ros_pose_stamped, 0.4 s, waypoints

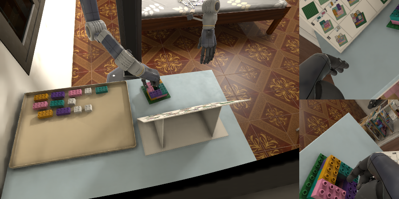R 476 134 74, 9 8 -99, -24 97 6, 22, tips 15 21 124, 15 73 125, 6 44 73, -9 40 64, -22 40 58. L 303 411 132, 0 0 -100, -100 0 0, 96, tips 15 12 123, 21 -106 124, 4 -106 125, -12 -107 122, -28 -104 102. Base. Camera 1063 81 836, -55 4 -84, 2 100 4
right_pose: {position: {x: 0.4765, y: 0.1337, z: 0.0743}, orientation: {x: -0.120, y: 0.991, z: 0.034, w: 0.052}}
right_gripper: {position: 0.0224}
right_thumb: {thumb_x: 0.0150, thumb_y: 0.0209, thumb_z: 0.1241}
right_index: {index_x: 0.0147, index_y: 0.0730, index_z: 0.1254}
right_middle: {middle_x: 0.0063, middle_y: 0.0435, middle_z: 0.0726}
right_ring: {ring_x: -0.0095, ring_y: 0.0404, ring_z: 0.0635}
right_little: {little_x: -0.0216, little_y: 0.0397, little_z: 0.0578}
left_pose: {position: {x: 0.3031, y: 0.4109, z: 0.1322}, orientation: {x: 0.708, y: -0.707, z: -0.002, w: 0.001}}
left_gripper: {position: 0.0960}
left_thumb: {thumb_x: 0.0150, thumb_y: 0.0122, thumb_z: 0.1230}
left_index: {index_x: 0.0211, index_y: -0.1060, index_z: 0.1241}
left_middle: {middle_x: 0.0038, middle_y: -0.1063, middle_z: 0.1253}
left_ring: {ring_x: -0.0125, ring_y: -0.1069, ring_z: 0.1215}
left_little: {little_x: -0.0281, little_y: -0.1044, little_z: 0.1022}
base: {forward: 0.0000, left: 0.0000, turn_left: 0.000}

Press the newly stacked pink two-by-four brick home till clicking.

right_pose: {position: {x: 0.4749, y: 0.1409, z: 0.0762}, orientation: {x: -0.007, y: 0.998, z: 0.054, w: -0.014}}
right_gripper: {position: 0.0220}
right_thumb: {thumb_x: 0.0149, thumb_y: 0.0210, thumb_z: 0.1241}
right_index: {index_x: 0.0147, index_y: 0.0727, index_z: 0.1254}
right_middle: {middle_x: 0.0063, middle_y: 0.0435, middle_z: 0.0746}
right_ring: {ring_x: -0.0095, ring_y: 0.0404, ring_z: 0.0662}
right_little: {little_x: -0.0207, little_y: 0.0386, little_z: 0.0599}
left_pose: {position: {x: 0.3033, y: 0.4110, z: 0.1320}, orientation: {x: 0.708, y: -0.707, z: -0.002, w: 0.000}}
left_thumb: {thumb_x: 0.0150, thumb_y: 0.0120, thumb_z: 0.1231}
left_index: {index_x: 0.0211, index_y: -0.1057, index_z: 0.1242}
left_middle: {middle_x: 0.0038, middle_y: -0.1062, middle_z: 0.1254}
left_ring: {ring_x: -0.0126, ring_y: -0.1069, ring_z: 0.1215}
base: {forward: -0.0001, left: -0.0001, turn_left: 0.000}
